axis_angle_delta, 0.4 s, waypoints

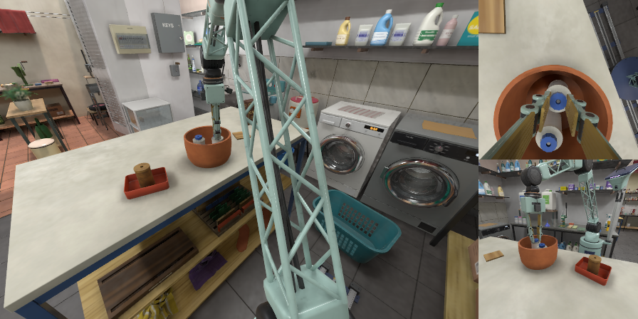R 735 -377 145, 0 0 -100, -86 52 0, 32. Camera 42 148 527, 60 -60 -53, -70 -71 0

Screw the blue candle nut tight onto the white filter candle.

position: 0.0 0.0 -1.1; rotation: 0.00 0.00 -1.00 38.1; gripper: 2.5
